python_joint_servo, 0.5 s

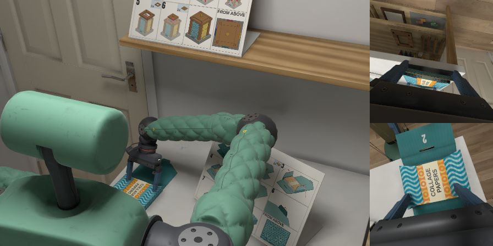R joints 84 6 -111 73 -63 72 -106, 733 179 839, -41 10 -91, 25 97 0, 109. L joints 64 63 -103 134 21 -62 77, 570 230 829, 54 -13 -83, 24 97 0, 110. Torso joints 742. Base. Camera -503 -428 2065, 77 26 -58, 29 -96 -5
right.servo_j([1.472, 0.100, -1.943, 1.281, -1.108, 1.262, -1.849])
right.gripper.move(0.109)
left.servo_j([1.119, 1.104, -1.790, 2.342, 0.360, -1.088, 1.343])
left.gripper.move(0.110)
torso.move(0.742)
base.move(0.000, 0.000, 0.000)

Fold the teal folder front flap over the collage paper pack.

right.servo_j([1.466, 0.098, -1.947, 1.280, -1.111, 1.255, -1.848])
right.gripper.move(0.110)
left.servo_j([1.205, 1.056, -1.779, 2.286, 0.532, -1.098, 1.275])
